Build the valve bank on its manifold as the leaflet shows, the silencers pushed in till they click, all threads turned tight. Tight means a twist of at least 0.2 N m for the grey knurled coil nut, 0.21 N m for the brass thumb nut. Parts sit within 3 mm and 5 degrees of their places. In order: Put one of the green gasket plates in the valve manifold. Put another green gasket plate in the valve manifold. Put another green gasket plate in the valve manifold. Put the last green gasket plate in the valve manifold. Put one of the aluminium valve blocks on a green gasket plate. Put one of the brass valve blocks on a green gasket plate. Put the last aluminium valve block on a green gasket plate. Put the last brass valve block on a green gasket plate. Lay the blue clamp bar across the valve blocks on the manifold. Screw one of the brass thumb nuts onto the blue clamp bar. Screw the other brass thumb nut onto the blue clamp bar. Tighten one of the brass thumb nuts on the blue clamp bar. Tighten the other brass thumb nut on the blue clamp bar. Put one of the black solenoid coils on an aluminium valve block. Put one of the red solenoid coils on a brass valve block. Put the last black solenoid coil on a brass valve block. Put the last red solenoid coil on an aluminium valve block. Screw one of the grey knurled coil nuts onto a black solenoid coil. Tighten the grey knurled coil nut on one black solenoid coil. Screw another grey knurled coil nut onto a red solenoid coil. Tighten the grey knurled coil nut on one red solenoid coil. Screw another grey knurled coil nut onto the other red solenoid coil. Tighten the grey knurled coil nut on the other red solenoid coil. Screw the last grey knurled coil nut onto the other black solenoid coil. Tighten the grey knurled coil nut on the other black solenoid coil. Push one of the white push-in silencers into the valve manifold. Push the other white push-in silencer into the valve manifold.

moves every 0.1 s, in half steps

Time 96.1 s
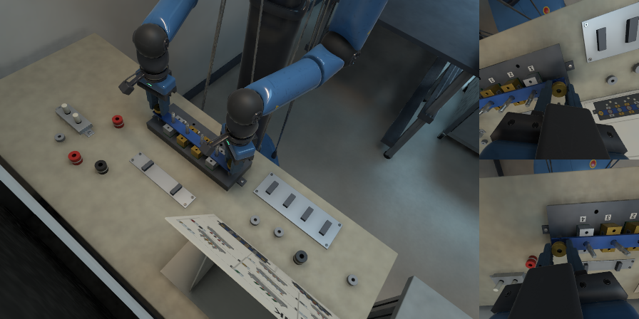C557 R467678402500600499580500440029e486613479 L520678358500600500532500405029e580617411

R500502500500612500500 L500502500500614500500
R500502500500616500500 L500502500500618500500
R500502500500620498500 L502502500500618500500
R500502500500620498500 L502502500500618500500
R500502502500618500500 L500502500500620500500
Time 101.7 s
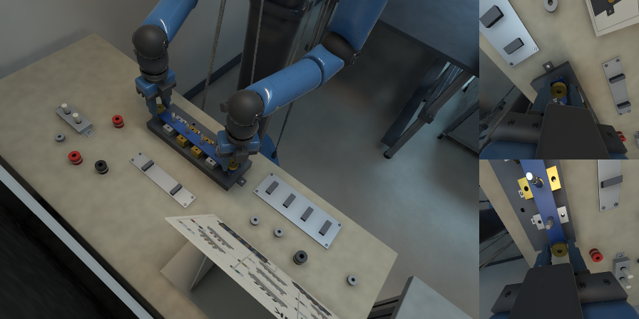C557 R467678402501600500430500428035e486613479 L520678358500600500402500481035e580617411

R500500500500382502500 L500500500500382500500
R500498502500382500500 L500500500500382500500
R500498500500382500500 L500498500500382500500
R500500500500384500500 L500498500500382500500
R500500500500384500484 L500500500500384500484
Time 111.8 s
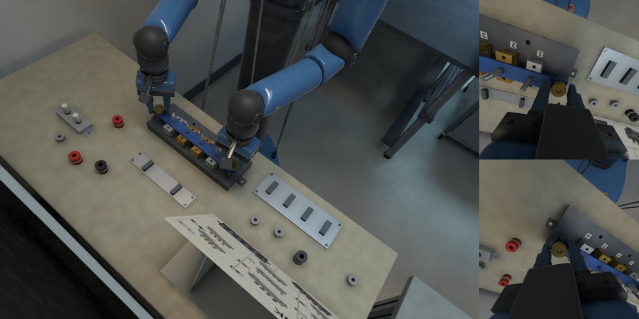C557 R467679402500600500599500514035e486613479 L520679358500600500589500455035e580617411

R500498500500386500500 L500500500500386500500
R500500500500382500500 L500500500500382500500
R500500500500384500500 L500500500502384500500
R500500500500382500500 L500500500502384500500
R500498500500382500500 L500500500500382500500
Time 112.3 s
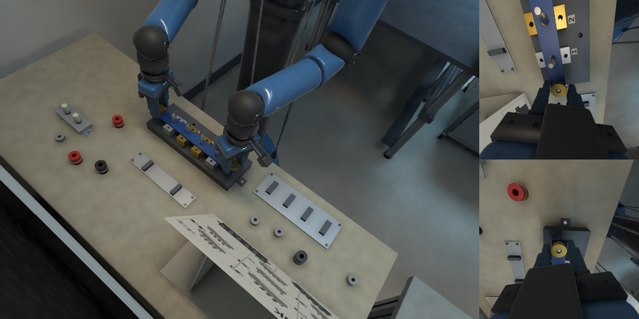C557 R467679402500600500542500591035e486613479 L520679358500600500586500550035e580617411

R500498500500384500500 L500498500500382500500
R500500500500384500500 L500498500500382500500
R500500500500382500500 L500500500500382500500
R500500500500382500500 L500500500500384500500
R500500500500384500500 L500500500502384500500
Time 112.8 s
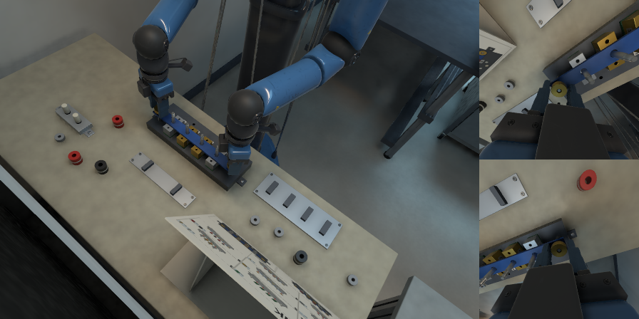C557 R467679402500600499436500577035e486613479 L520679358500600500492500600035e580617411

R502500500500382500500 L500500500502382500500
R500498500500382500500 L500500500500382500500
R500498500500384500500 L500500500500384500500
R500500500500384502500 L500498502500384500500
R500500500500382502500 L500498500500382500500
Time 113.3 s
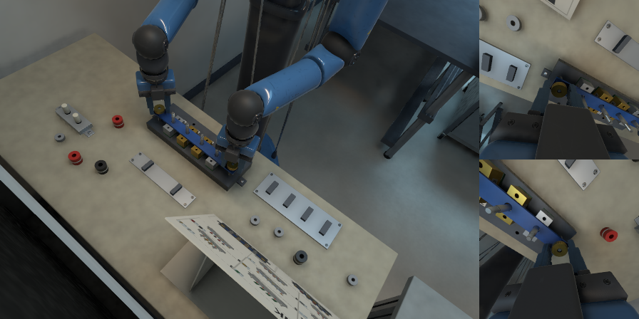C557 R467679402501600500403500477035e486613479 L520679358500600500407500536035e580617411

R500500500500382500500 L500500500500382500500
R500498500500382500500 L500500500500382500500
R500498500500382500500 L500500500500382500500
R500500500500384502500 L500500500500384500500
R500500500500384502484 L500500500500384500483
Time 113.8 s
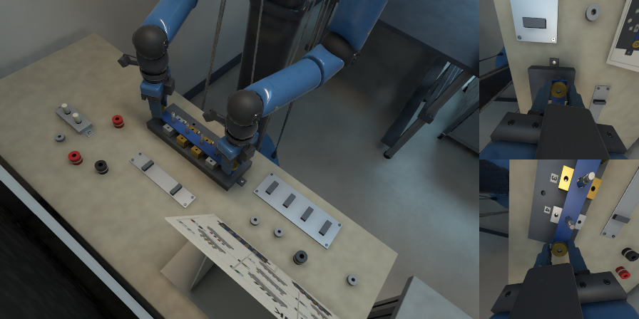C557 R467679402500600500490500401035e486613479 L520679358501600500435500424035e580617411

R500500500500382500500 L500498500500382502500
R500498500500398500500 L500498500500398502500
R500498500500482500500 L500500500500482500500
R500500500500570500500 L500500500500572500500
R500500502500610500500 L500500500500610500500
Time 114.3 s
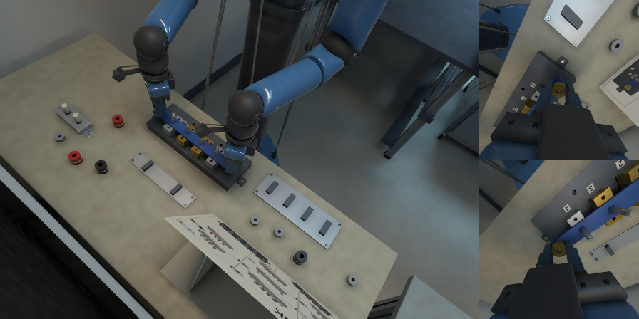C557 R467679402500600500528500404029e486613479 L520679358500600500468500405029e580617411

R500500502500618500500 L500500500498616500500
R500500502500618500500 L500500500498618500500
R500500502500618500500 L502500500500618500500
R500500502500618500500 L502500500500618500500
R500500502500618500500 L502500500500618500500
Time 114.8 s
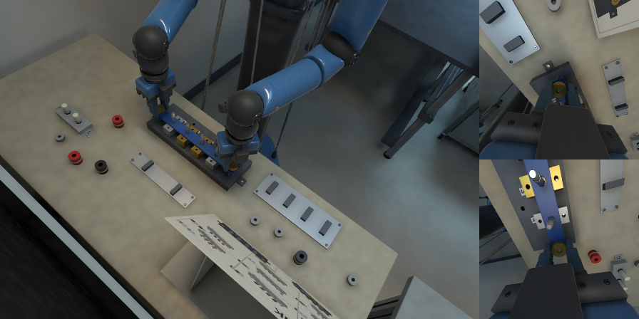C557 R467679402500600500425500433029e486613479 L520679358500600500401500488028e580617411

R500500502500618500500 L502500500498618500500
R500500502500618500500 L502500500498618500500
R500500502500618500500 L502500500500618500500
R500500502500618500500 L502500500500618500500
R500500502500616500500 L502500500500616500500
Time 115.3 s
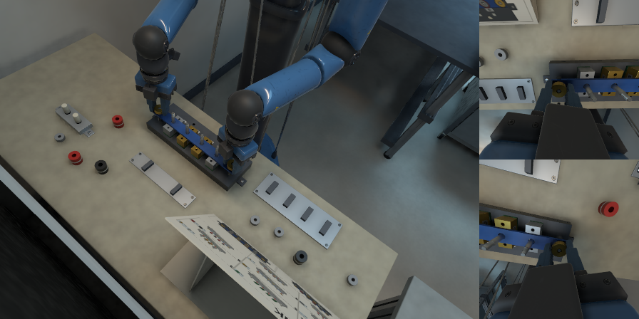C557 R467679402500600500404500528029e486613479 L520679358500600500437500578028e580617411

R500500502500616500500 L502500500500616500500
R500500502500618500500 L502500500500618500500
R500500502500618500500 L502500500500618500500
R500500502500618500500 L502500500500618500500
R500500502500618500500 L502500500500618500500
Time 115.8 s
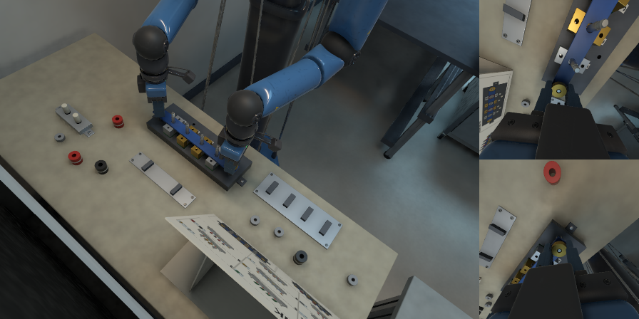C557 R467679402500600500494500600029e486613479 L520679358500600500552500585028e580617411

R500500502500618500500 L502500500500618500500
R500500502500618500500 L502500498500618500500
R500500500500618500500 L502500498500616500500
R500500500500618500500 L502500498498616500500
R500500502500616500500 L502500498498618500500
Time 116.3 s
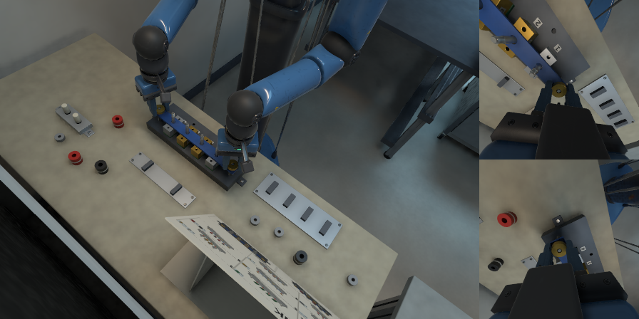C557 R467679402500600500588500548029e486613479 L520679358500600500600500490028e580617411

R500500502500610500500 L502500498500610500500
R500500502500568500500 L502500500500568500500
R500500502500524500500 L500500500500524500500
hold
hold
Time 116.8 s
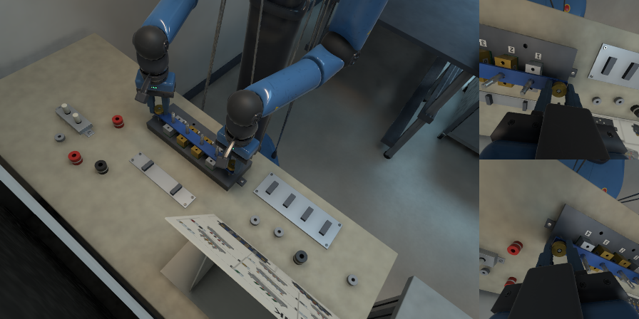C557 R467679402500600500600500497029e486613479 L520679358500600500581500441028e580617411

R500500500500498500510 L502500498500500500510
R500500500500490500506 L502500498500490500507
R500500500500448500500 L500500498500448500500
R500500502500404500500 L500500500500404500500
R500500502500386500500 L500500500500386500500
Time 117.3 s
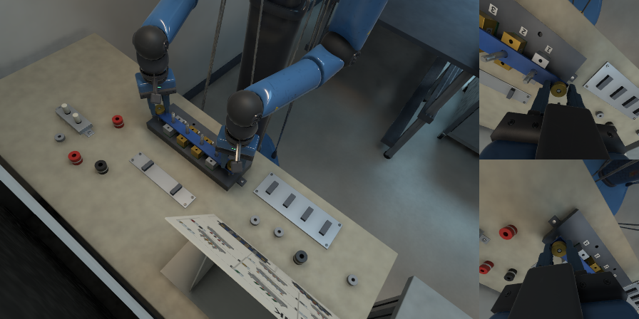C557 R467679402500600500589500545031e486613479 L520679358500600500599500486035e580617411

R500500500500382500500 L500500500500384500500
R500498500500382500500 L500500500500382500500
R500498500500382500500 L500500502500382500500
R500500500500384500500 L500500502500384500500
R500500500500382500500 L500498500500382500500
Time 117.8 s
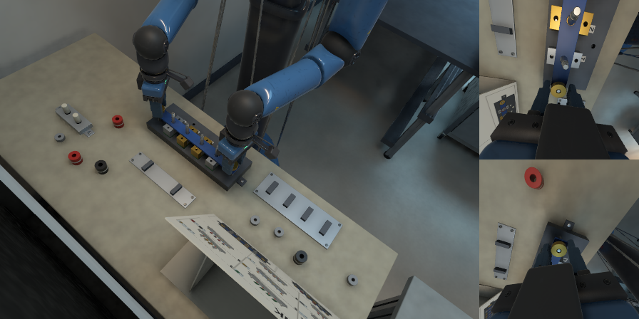C557 R467679402500600500499500600035e486613479 L520679358500600500556500583035e580617411

R500500500500382500500 L500498498500382500500
R500500500500384500500 L500500500500384500500
R500500500500382500500 L500500500500382500500
R500498500500382500500 L500500500500382500500
R500498500500382500500 L500500500500382500500
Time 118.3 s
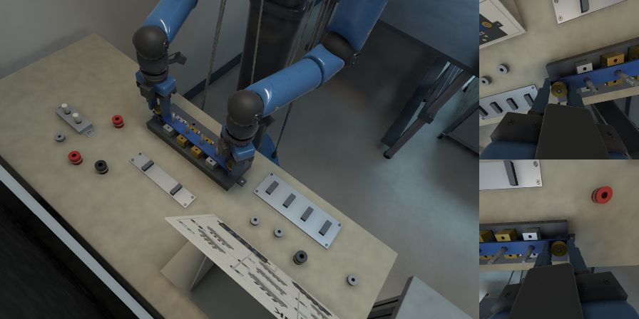C557 R467679402500600500409500542035e486613479 L520679358500600500449500586035e580617411

R502500500500382500500 L500500500500384500500
R502500500500382500500 L500500500502382500500
R500500500500384500500 L500498500502382500500
R498500500500384500500 L500498500500382500500
R500500500500384500500 L500500500500384500500
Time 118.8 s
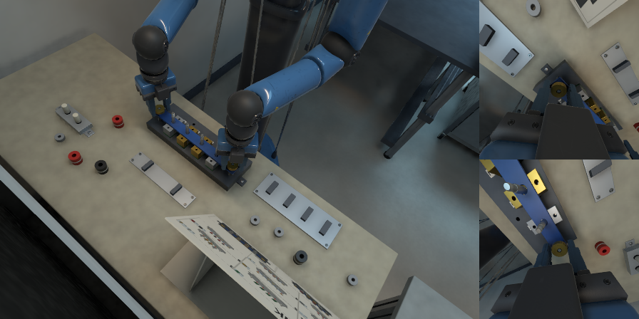C557 R467679402500600500423500437035e486613479 L520679358500600500400500492035e580617411

R500500500500382500500 L502500500500384500500
R500500500500382500500 L500500500500382500500
R500498500500382502500 L500500502500382500500
R500498500498382502484 L500500500500384500483
R500500500500382500500 L500500500500384500500
